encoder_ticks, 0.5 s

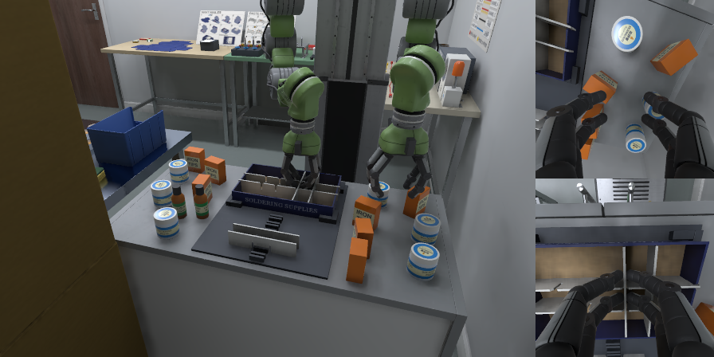R joints -23 -28 71 66 126 141 58, 415 -54 38, 0 1 -100, -1 100 1, 2, tips 18 -9 146, 18 9 146, -18 9 146, -18 -9 146. L joints -3 -17 87 41 123 145 51, 501 173 109, 0 0 -100, -27 96 0, 52, tips 18 34 146, 18 -34 146, -18 -34 146, -18 34 147. Torso joints 688. Base. Camera 1230 110 522, -83 -26 -50, -30 96 -1
1789,1731,2858,2802,3483,3651,2708,2,18,-9,146,18,9,146,-18,9,146,-18,-9,146,2010,1856,3036,2520,3443,3693,2632,52,18,34,146,18,-34,146,-18,-34,146,-18,34,147,688,0,0,2048

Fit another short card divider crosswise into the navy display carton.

1789,1717,2907,2788,3449,3695,2674,13,18,-15,146,18,15,147,-18,16,147,-18,-15,147,2010,1855,3037,2520,3443,3693,2632,52,18,34,146,18,-34,146,-18,-34,146,-18,34,146,688,0,0,2048
